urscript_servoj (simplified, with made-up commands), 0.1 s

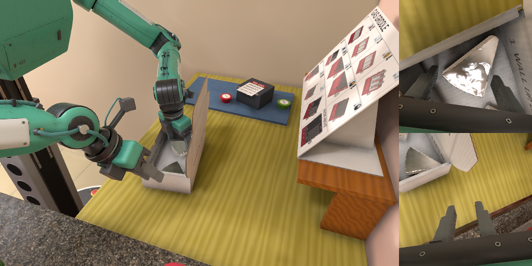R joints 94 63 -117 119 61 -37 -10, 563 -240 187, 44 36 -82, 90 -25 37, 30. L joints 48 21 -75 97 45 -96 130, 518 57 35, 7 12 -99, 87 -49 1, 84. Torso joints 813. Base. Camera 771 -601 617, -21 76 -61, 96 27 0
right: servoj([1.6396, 1.0915, -2.0406, 2.0853, 1.0726, -0.6433, -0.1719])
right: rq_move(185)
left: servoj([0.8417, 0.3703, -1.3137, 1.6913, 0.7881, -1.6841, 2.2712])
left: rq_move(61)
set_torso([0.813])
set_base([0.000, 0.000, 0.0000])

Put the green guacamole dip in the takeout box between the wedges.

left: servoj([0.8825, 0.3775, -1.2761, 1.7596, 0.8384, -1.7679, 2.2919])
set_base([0.000, 0.000, 0.0004])
